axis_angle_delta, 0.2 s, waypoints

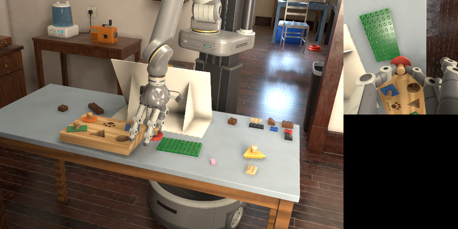R 637 203 90, 0 0 -100, 98 18 0, 17, tips 0 -22 175, 30 106 171, 0 18 178, -30 106 171. Camera 1524 977 677, -72 -57 -41, -64 77 5

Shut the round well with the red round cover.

position: 2.6 -4.0 0.0; rotation: -0.58 -0.77 -0.28 0.1; gripper: 0.2; thumb: 0.0 0.2 0.0; index: 0.0 0.0 0.0; middle: 0.0 -0.5 -0.1; ring: 0.0 0.0 0.0
